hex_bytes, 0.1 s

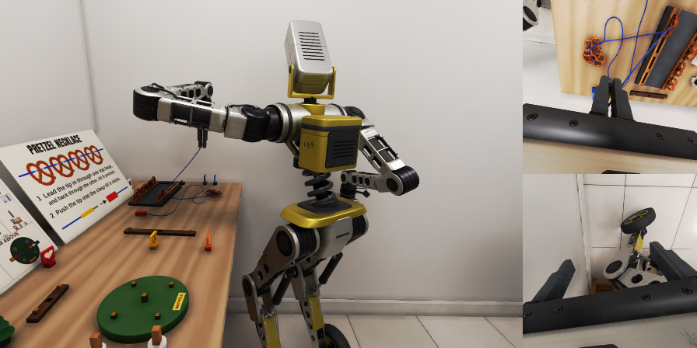R 398 547 1194, 2 100 1, 27 0 -96, 110. L -226 206 1124, -4 100 6, -100 -4 4, 6. Base. Camera 1208, 1 27 96, 100 -4 0

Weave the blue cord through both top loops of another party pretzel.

8008008008008008000007F082C75F7BD7B98E3FFF800800800
